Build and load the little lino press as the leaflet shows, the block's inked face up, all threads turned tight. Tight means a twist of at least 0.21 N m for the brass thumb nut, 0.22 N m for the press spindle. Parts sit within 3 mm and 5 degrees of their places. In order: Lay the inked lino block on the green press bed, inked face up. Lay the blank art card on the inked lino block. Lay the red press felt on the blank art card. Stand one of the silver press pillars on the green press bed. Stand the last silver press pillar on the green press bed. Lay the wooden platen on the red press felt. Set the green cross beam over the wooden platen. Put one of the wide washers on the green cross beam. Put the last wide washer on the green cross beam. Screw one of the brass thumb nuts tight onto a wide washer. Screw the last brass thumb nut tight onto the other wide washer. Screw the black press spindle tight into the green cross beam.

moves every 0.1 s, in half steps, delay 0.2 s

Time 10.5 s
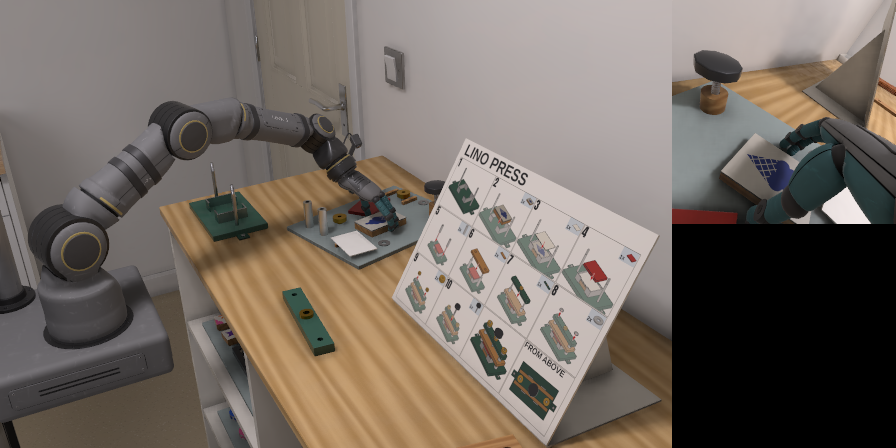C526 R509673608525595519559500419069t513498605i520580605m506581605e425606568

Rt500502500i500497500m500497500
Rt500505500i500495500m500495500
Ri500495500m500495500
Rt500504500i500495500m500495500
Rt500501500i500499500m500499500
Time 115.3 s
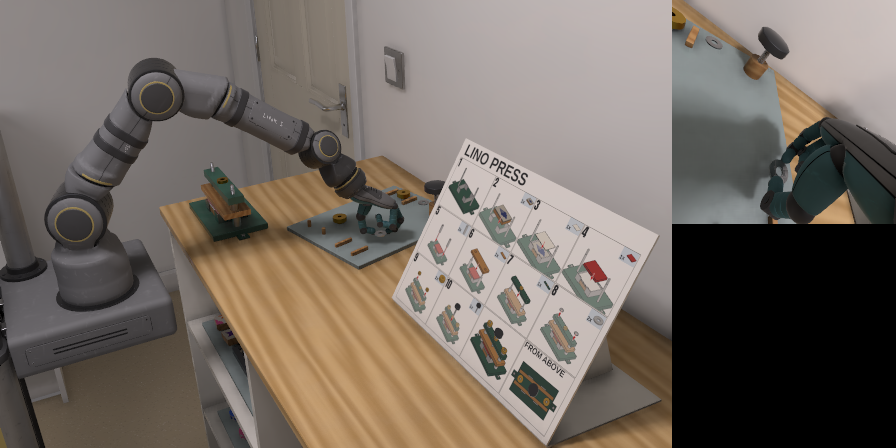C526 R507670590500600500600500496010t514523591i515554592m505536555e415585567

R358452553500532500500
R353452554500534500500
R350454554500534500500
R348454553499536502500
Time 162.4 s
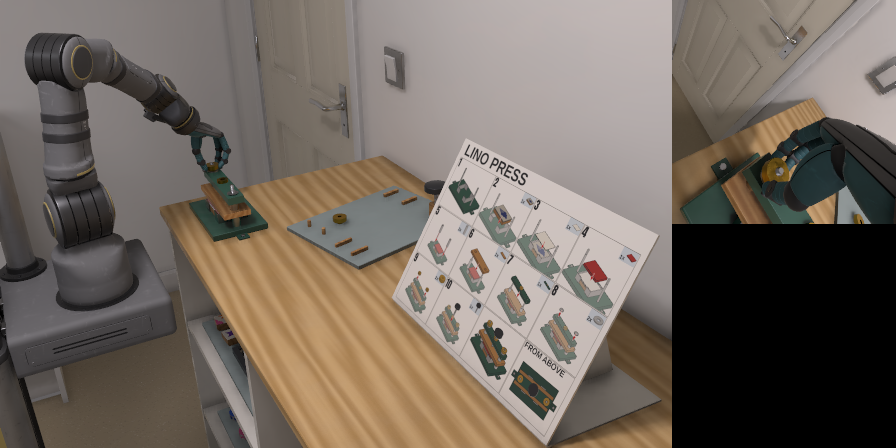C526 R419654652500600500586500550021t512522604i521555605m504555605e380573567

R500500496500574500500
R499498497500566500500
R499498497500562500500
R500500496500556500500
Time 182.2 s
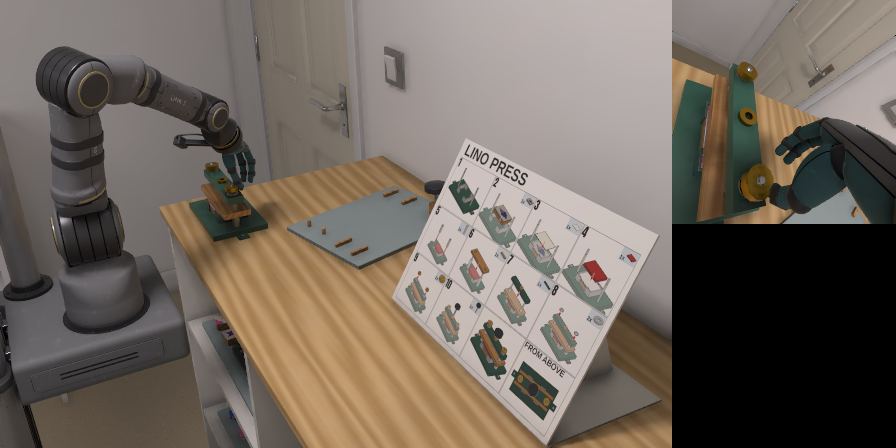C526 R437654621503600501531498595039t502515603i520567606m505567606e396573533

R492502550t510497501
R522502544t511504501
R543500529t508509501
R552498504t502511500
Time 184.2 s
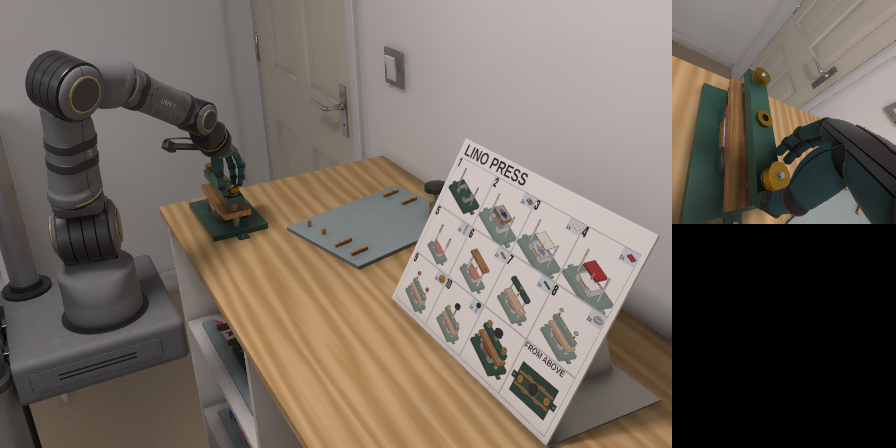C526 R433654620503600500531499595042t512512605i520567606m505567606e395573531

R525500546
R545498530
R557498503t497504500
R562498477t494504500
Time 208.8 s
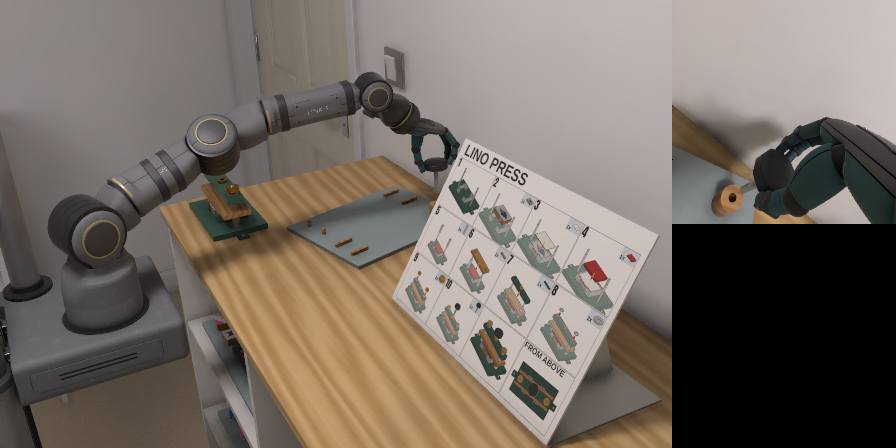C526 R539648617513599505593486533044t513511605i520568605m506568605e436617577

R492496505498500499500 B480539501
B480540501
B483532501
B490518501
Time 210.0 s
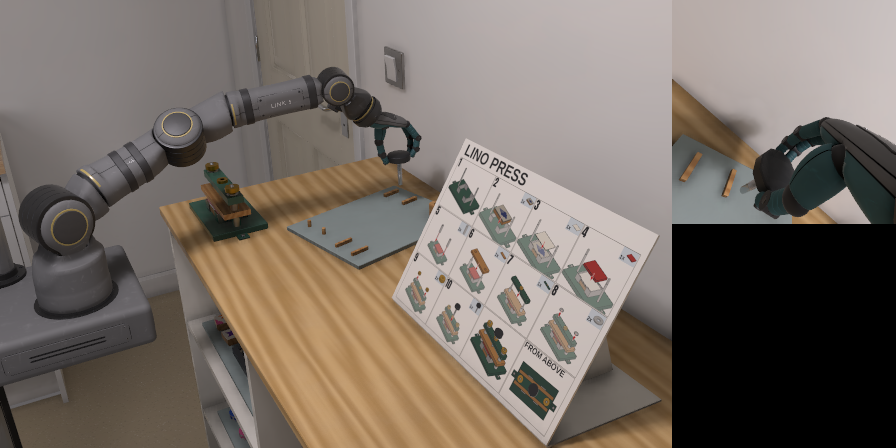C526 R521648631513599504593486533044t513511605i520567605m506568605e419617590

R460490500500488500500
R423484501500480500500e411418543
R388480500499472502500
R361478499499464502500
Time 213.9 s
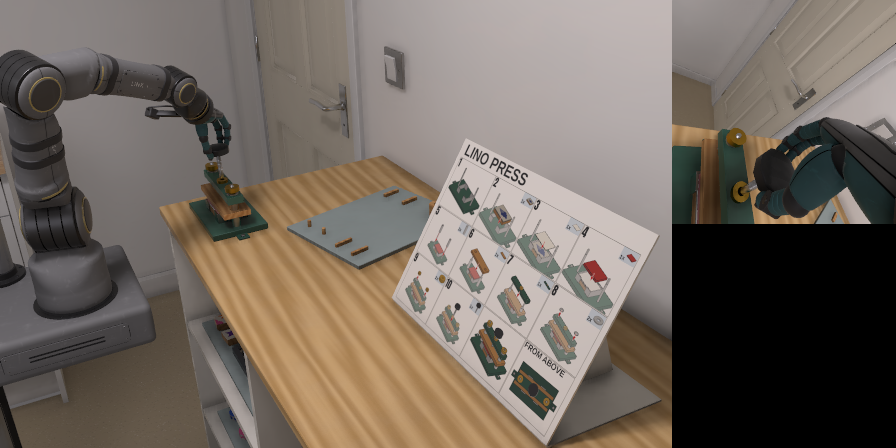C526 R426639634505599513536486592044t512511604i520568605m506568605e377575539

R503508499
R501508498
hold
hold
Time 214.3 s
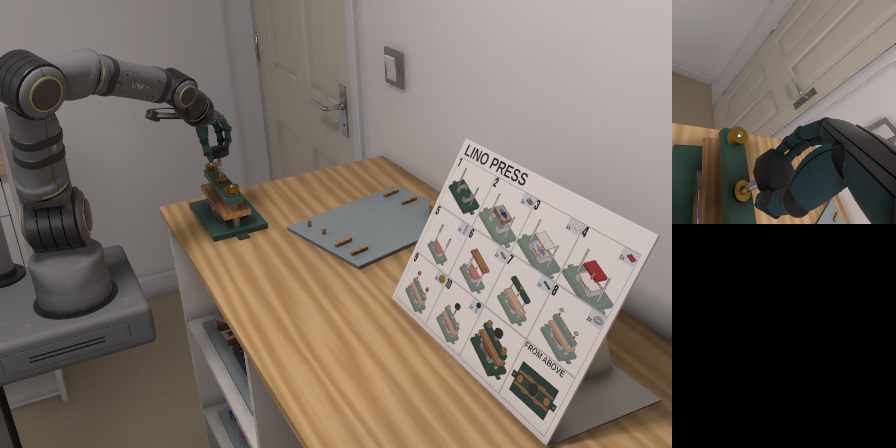C526 R426640634505599513536486592044t512511604i520568605m506568605e377575539

hold
hold
R503506499
R503514499
R503522499
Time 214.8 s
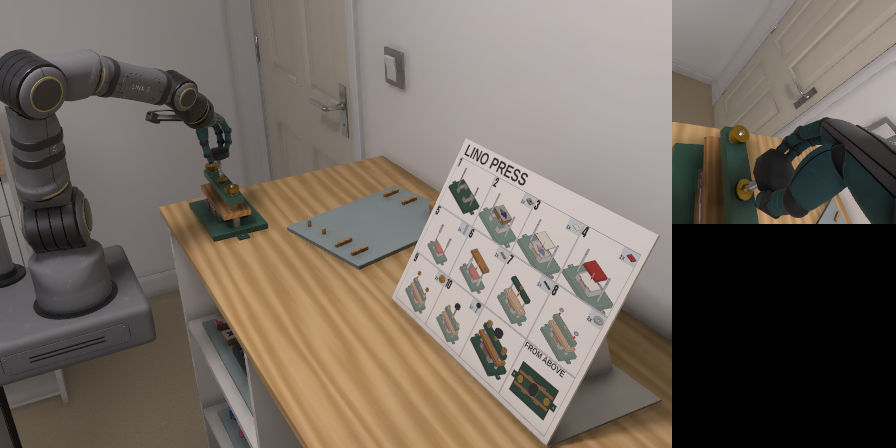C526 R426641634505599513536486592044t512512604i520568605m506568605e377575539

R503524499
R501520498
R501516498
R501510498
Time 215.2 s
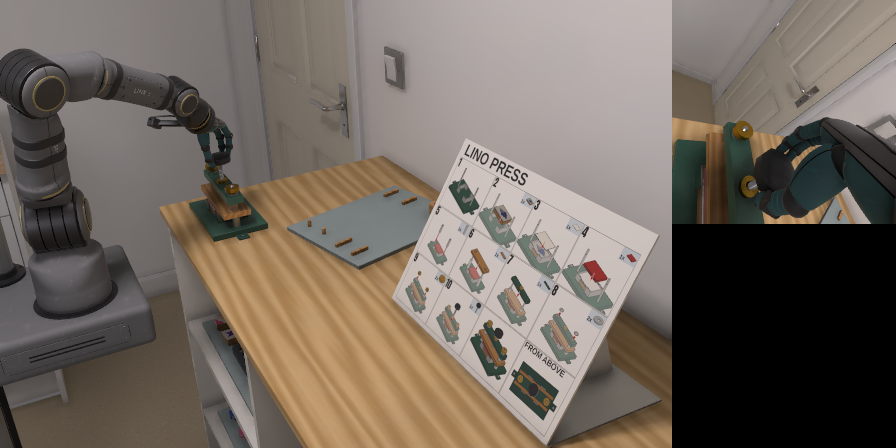C526 R426645634505599513536486592044t512512604i520568605m506568605e378575540

hold
hold
R503502499
hold
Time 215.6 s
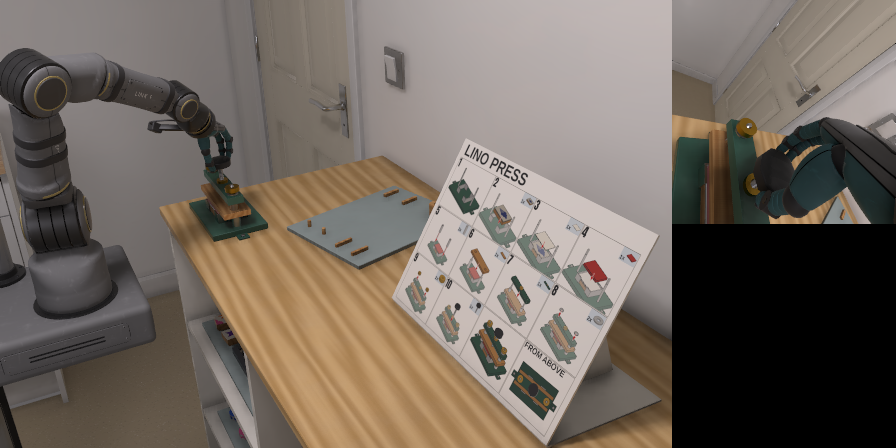C526 R426646634505599513536486592044t512512604i520568605m506568605e379575541

Rt500509499i500493500m499492499
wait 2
Rt500505500i499497500m500496500
Rt500501500i500501500m501500500
R501500498t500499500i500501500m500501500
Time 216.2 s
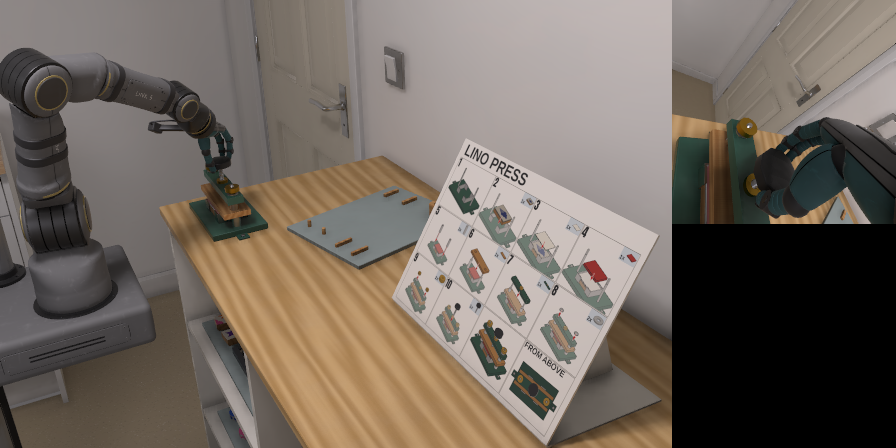C526 R426646634505599513536486592049t512510604i520572606m506572606e379575541

Rt500499500i500502500m500502500
Rt500498500i500502500m500502500
Rt500497500i500503500m500503500
Rt500491500i500507500m500507500
Rt500492500i500504499m500505499
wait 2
R502498501496500502500
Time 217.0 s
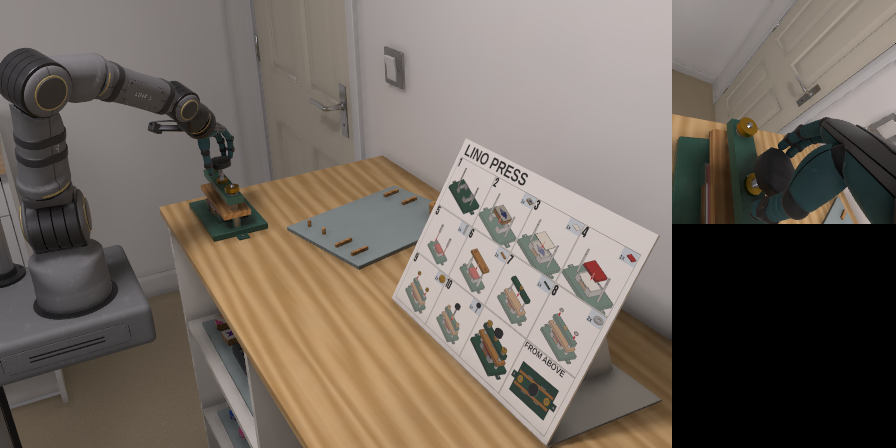C526 R426646634505599513536486592062t512502604i521576605m506577605e379575541

R503498502488500504500
R504498505482500505500
R505496508479500508500
R503496507481500507500m500499500
hold
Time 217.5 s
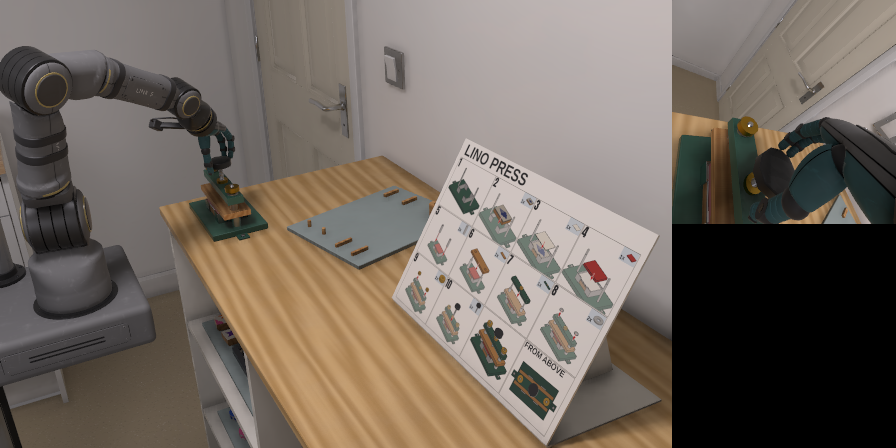C526 R427646634503600507536492593062t512502604i521576605m506577605e378574545

R502498501
hold
hold
R503500499
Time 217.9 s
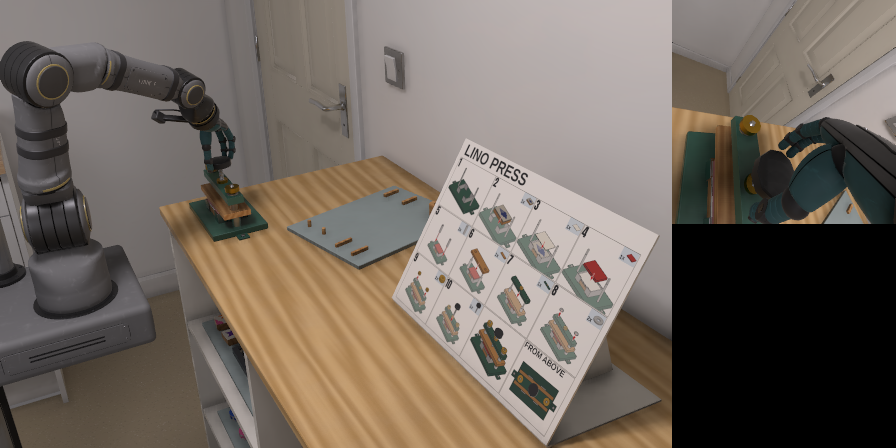C526 R427646635500600500536500593062t512502604i521576605m506576605e377573549

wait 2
R488502530
R479504560
R486506581
R507504583e459506616
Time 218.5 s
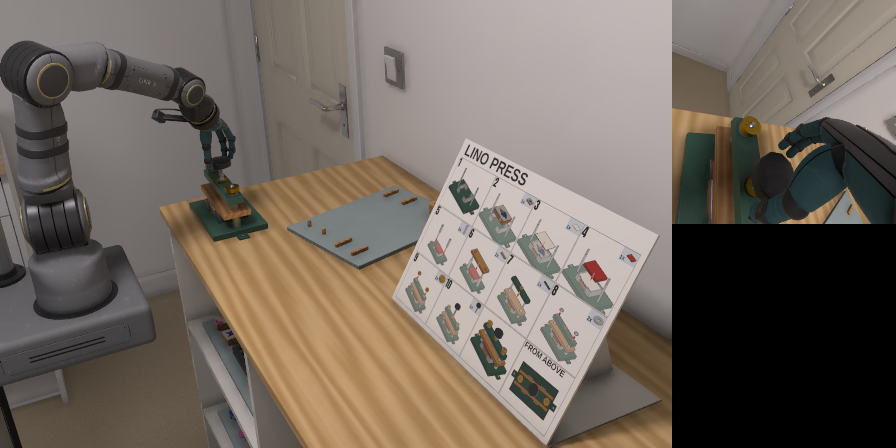C526 R425646638500600500536500593063t512501604i521576605m506576605e377573552

R540502568t499506500e466514618
R566502542501500498500
R575502500t493507500
R571504462
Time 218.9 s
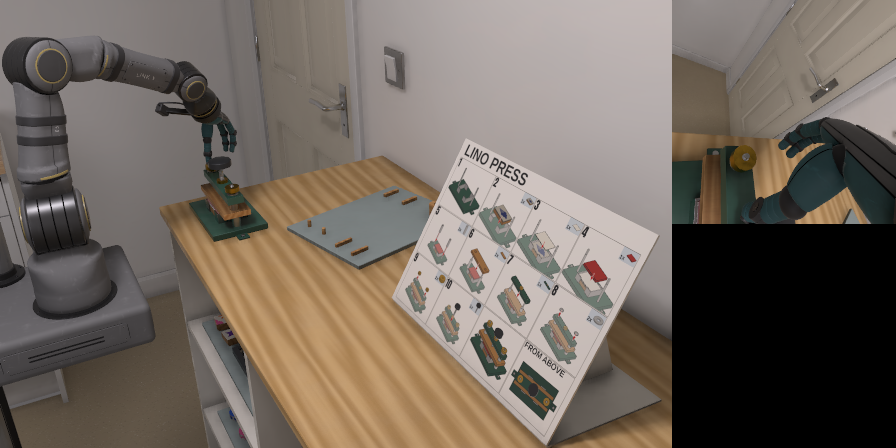C526 R428646650500600500537501593062t520501604i521576605m506576605e371574570

R542502434t490499500
R506504423t491494500
R465504435t495492500
R439504459t499491500
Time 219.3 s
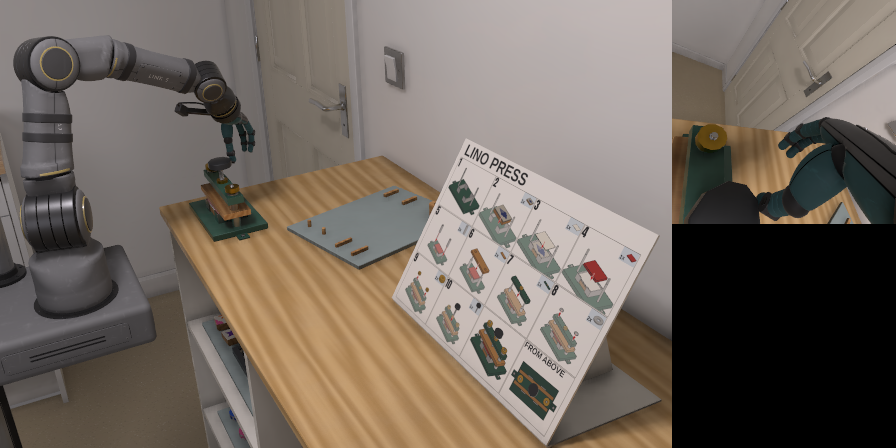C526 R436647643500600500537500593054t508509604i521576605m506576605e373574569

R430502498t504492500
R436502533
R463500562t510500501
R495500575t511505502
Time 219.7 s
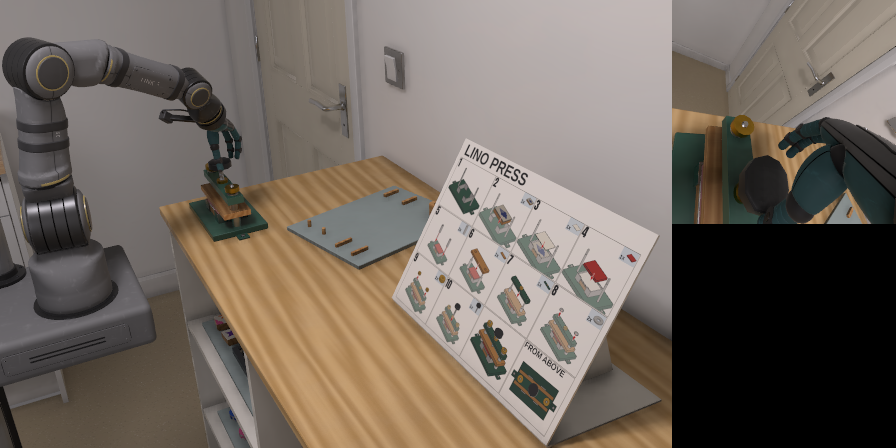C526 R427647639500600500536500593069t504495603i521576605m506576605e375573556

R536502566t506510501
R564502541t501511501
R575502500t496510501
R570502464t495507501
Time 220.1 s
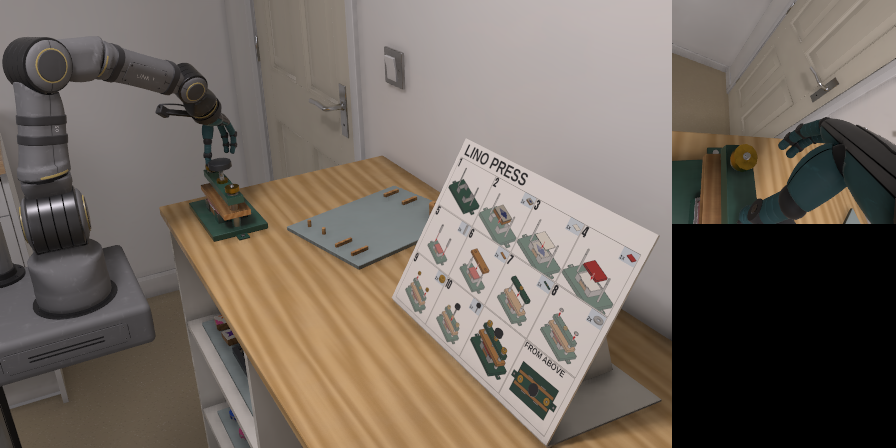C526 R428647649500600499537501593065t522499604i521576605m506576605e371574570

R543502435t493502500
R507502422t491496500
R466504434t491490499
R435506457t496486499
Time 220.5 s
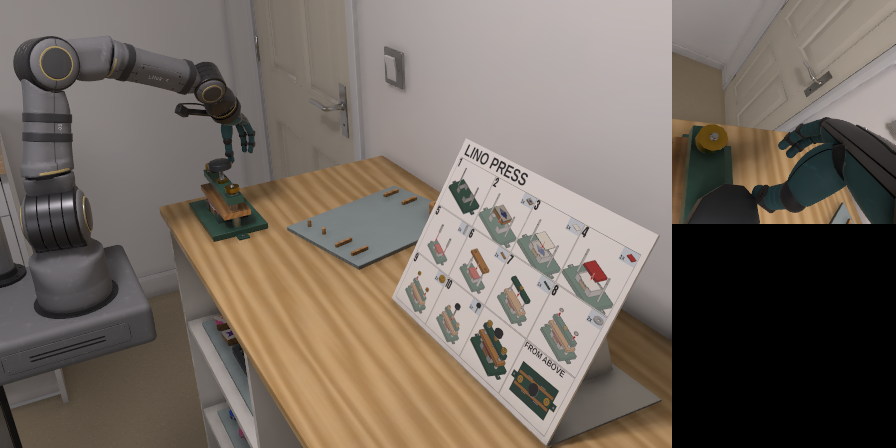C526 R436647643501600500537500593049t513515604i521576605m506576605e372574570

R426504498t501486499
R434502534t506490500
R465500563t509496501
R498500574t510502501
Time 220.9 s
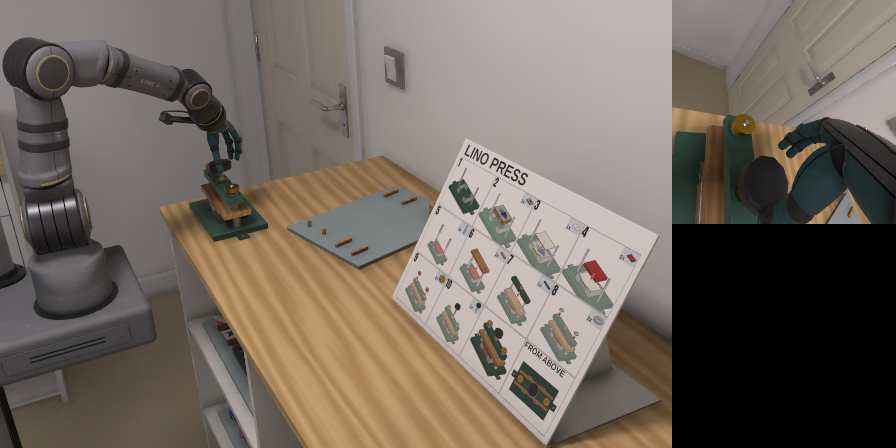C526 R426648640500600500536500593070t507494603i521576605m506576605e375573556

R536502566t505507501
R564502541t500509501e487520596
R574502499t496508501
R570502464t494506501
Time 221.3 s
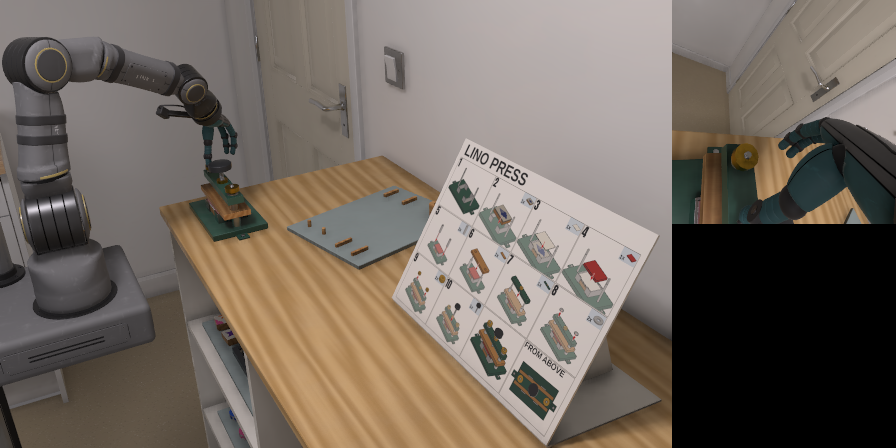C526 R428648650500600499537501593066t522498604i521576605m506576605e370575571

R542504434t489502500
R507504422t490495500
R466506431t491490499
R437506458t497487499
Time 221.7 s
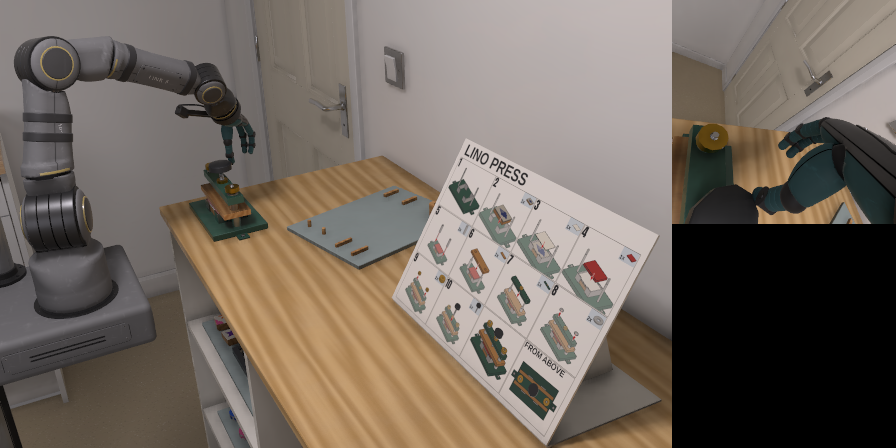C526 R436648643500600500537500593050t511513605i521576605m506576605e373574570

R428504497t502488499
R435502535t507492500
R464500560t510497501
R497500576t511503501
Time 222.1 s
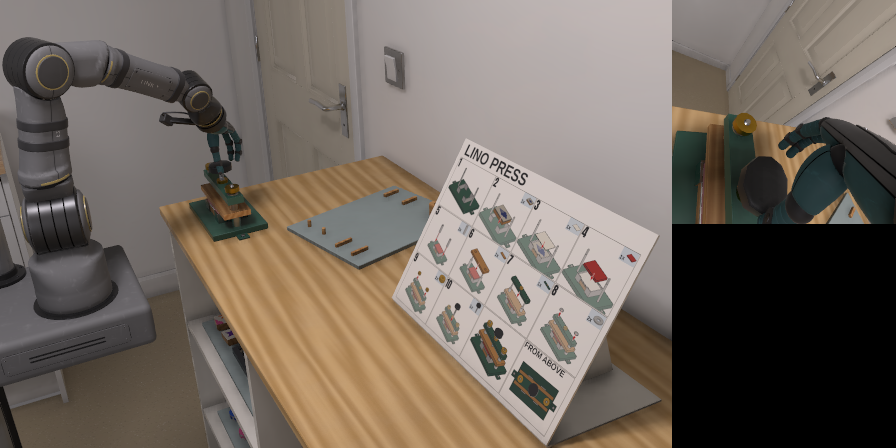C526 R426648640500600500536500593070t506493603i521576605m506576605e375573557

R536502566t506507501
R564502541t500509501
R574502499t496508501
R569502463t492507501
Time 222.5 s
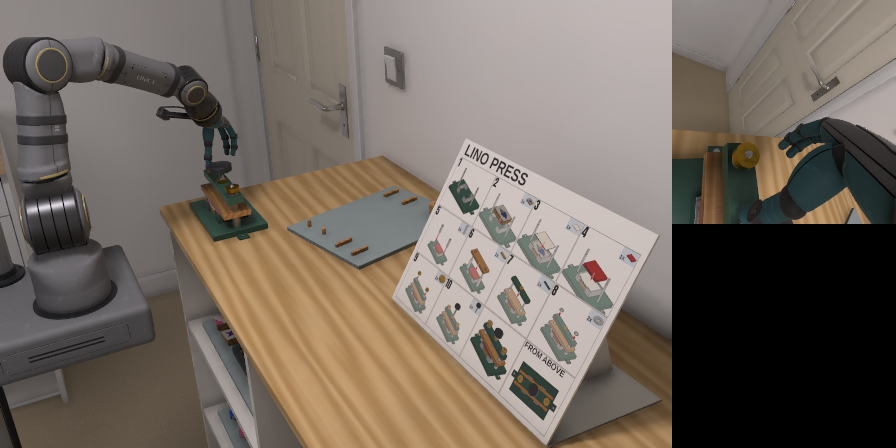C526 R428648649500600499537501593066t523498604i521576605m506576605e371575571

R542502434t489502500
R508504420t490495500
R464506423t491489499
R434506437t497486499e529488360
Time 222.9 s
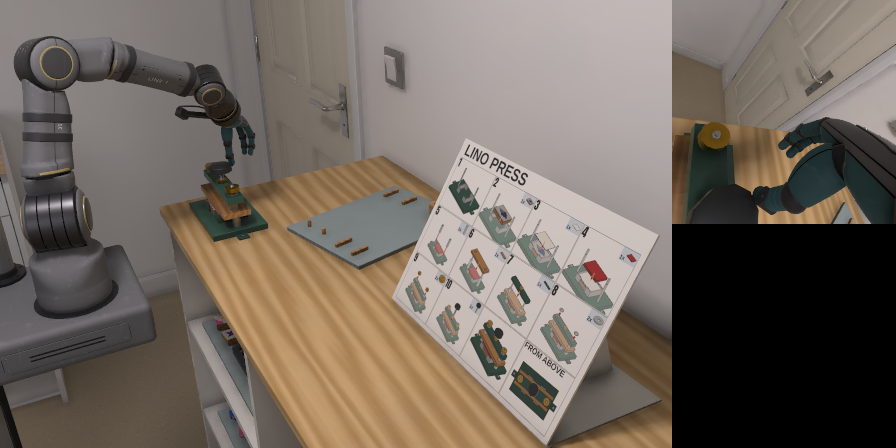C526 R436648643500600500537500593050t511514604i521576605m506576605e372574570

R437504460t502487499
Rt505492500
Rt504499501
R498498496t503503501
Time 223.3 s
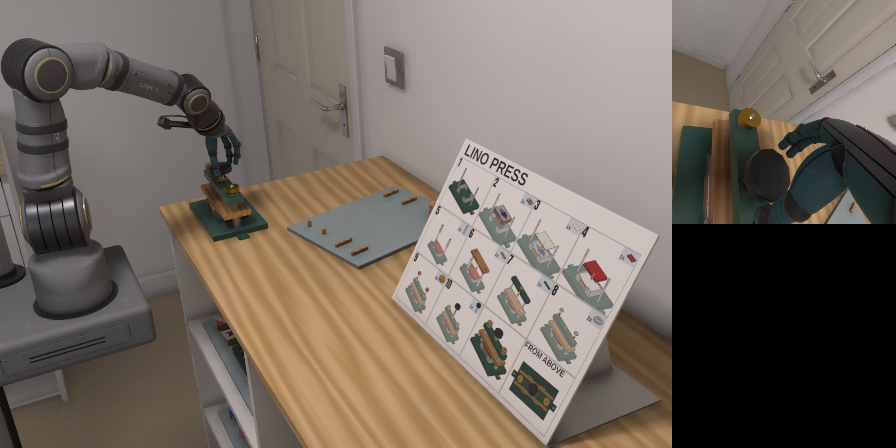C526 R427649635500600500536500593066t510498604i521576605m506576605e376573552

hold
hold
Rt501501500
R500500504
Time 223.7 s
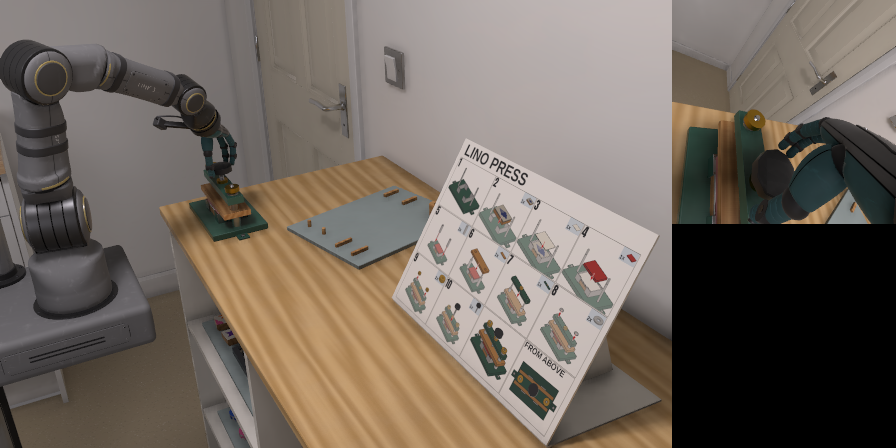C526 R427649635500600500536500593062t512501604i521576605m506576605e376573551

R488502530
R479506560
R487506580
R507502583
R540500568t499506500
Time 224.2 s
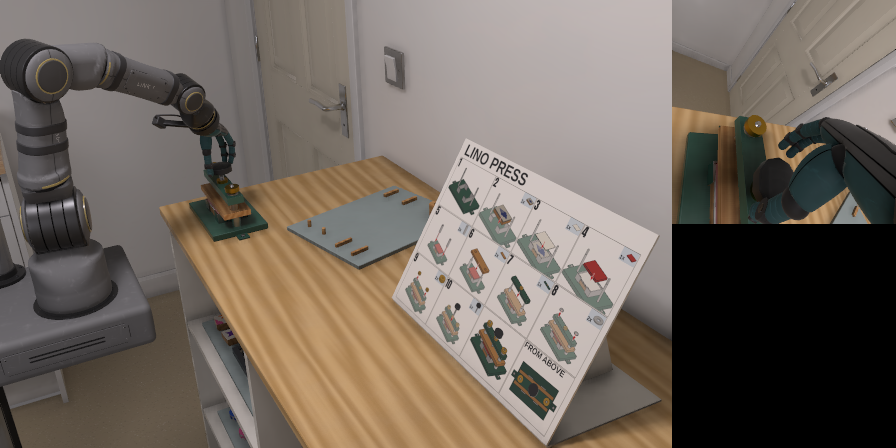C526 R425650640500600500536500593065t512498604i521576605m506576605e374573558

R566500542
R583500500t493506500
R583500463t490504500
R554500426t489499500
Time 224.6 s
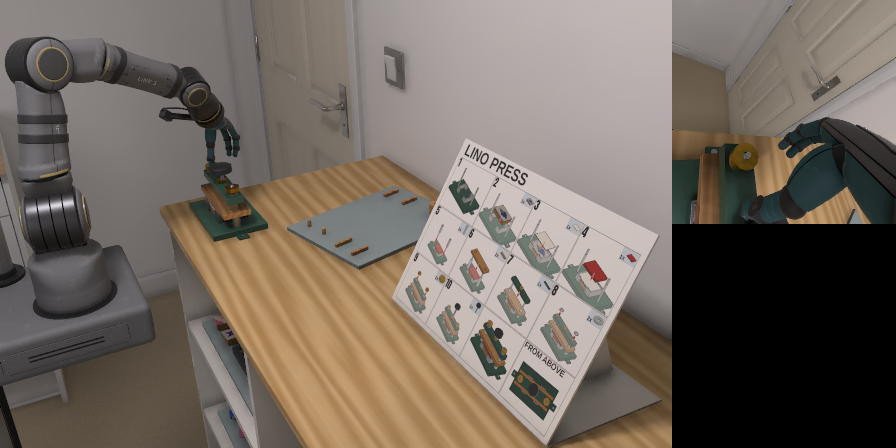C526 R429650650500600499537501593060t520504604i521576605m506576605e371576574

R514500407t492495500
R460500420t499496500
R425502446t503497500
R433502472t504498500
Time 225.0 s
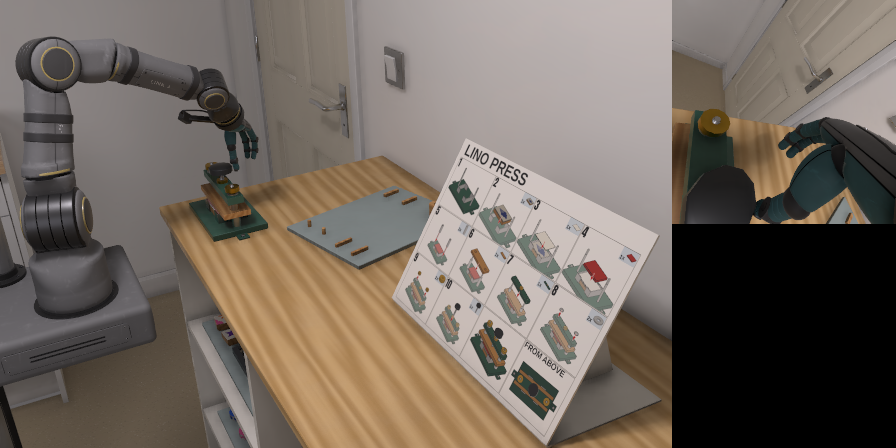C526 R437650640500600500537500593059t509504604i521576605m506576605e373574565

R457498489
hold
hold
hold
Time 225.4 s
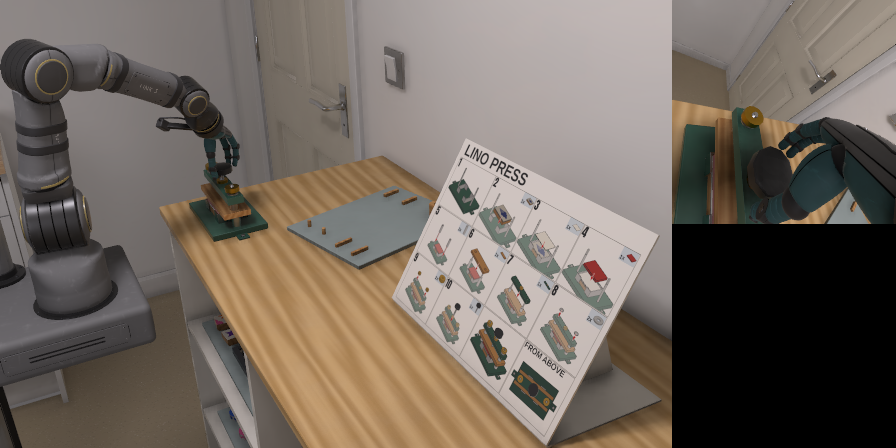C526 R427650635500600500536500593061t512502604i521576605m506576605e376573551

hold
R502500501t500504500i499495500m500497500
R503502502t500509500i499490500m500491500
Rt500513500i500487500m500488500
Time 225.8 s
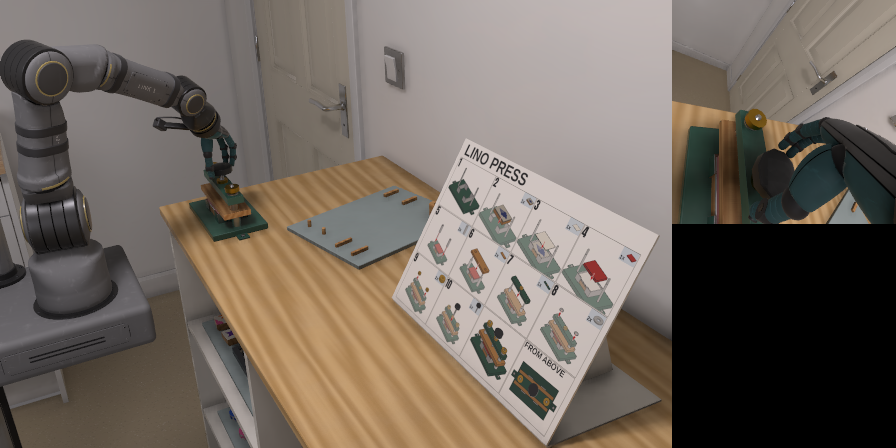C526 R427650635500600500536500593060t512503604i520575605m506576605e376573551

Ri500494500m500490500
Rt500499500i500500501m500495500
Rt500504500i500498500m500499500
Rt501512499i499494499m500496499
Rt501520497i499491499m500493498
Rt501521497i499491499m500492498
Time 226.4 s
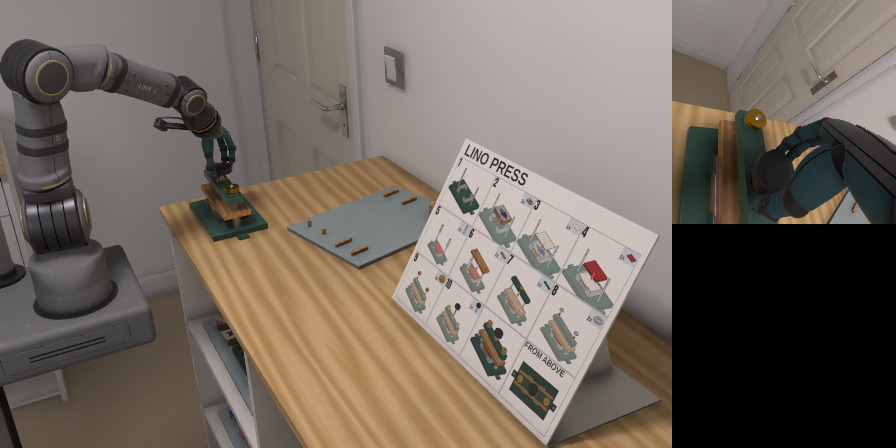C526 R427650635500600500536500593043t513510604i520566605m506566605e376573552

R502500501500502500500t501521497i499490499m499491498
R502500501500514500500
R503500499500528500500
R503500499500540500500m500491498
R503500499500546500500
R503500499500548500500
